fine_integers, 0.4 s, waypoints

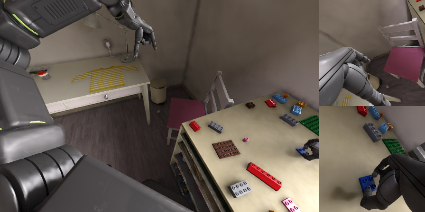R 504 -478 821, 1 0 -100, 94 -35 1, 17, tips 14 19 91, 14 58 92, 5 38 53, -8 36 47, -18 35 43. L 510 249 1121, 0 0 -100, -92 39 0, 61, tips 13 11 103, 13 -89 104, 5 -36 63, -8 -34 56, -18 -33 50. Base. Head 23 48. Camera 125 30 1290, 61 26 -75, 39 -92 0
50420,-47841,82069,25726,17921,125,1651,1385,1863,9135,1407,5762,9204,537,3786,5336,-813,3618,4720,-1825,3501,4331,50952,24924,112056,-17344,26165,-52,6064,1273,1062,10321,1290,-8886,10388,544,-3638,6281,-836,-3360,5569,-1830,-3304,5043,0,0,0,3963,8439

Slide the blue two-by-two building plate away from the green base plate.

50857,-49533,84096,25013,18966,19,2177,1330,1378,9125,1355,6255,9194,537,3737,5482,-811,3513,4826,-1778,3428,4408,50978,24877,112059,-17347,26170,-46,6075,1264,1036,10329,1352,-8907,10423,534,-3656,6335,-872,-3372,5634,-1795,-3272,5096,-1,0,2,3959,8439
